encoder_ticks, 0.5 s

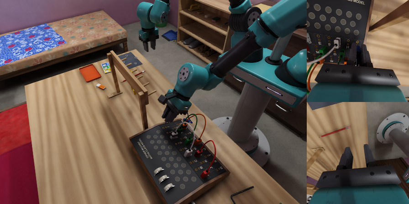R joints 15 23 118 -32 38 -73, 505 -449 163, 1 0 -100, -99 11 -1, 32. L joints -19 53 104 -98 23 100, 726 -22 118, 52 -7 -85, -12 -99 0, 11. Camera 1038 347 689, -39 -59 -71, -80 60 -5
2217,2309,3387,1681,2481,1218,32,1836,2650,3229,927,2308,3185,11

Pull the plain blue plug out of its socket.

2216,2309,3387,1681,2481,1218,32,1790,2575,3275,1073,2327,3077,0
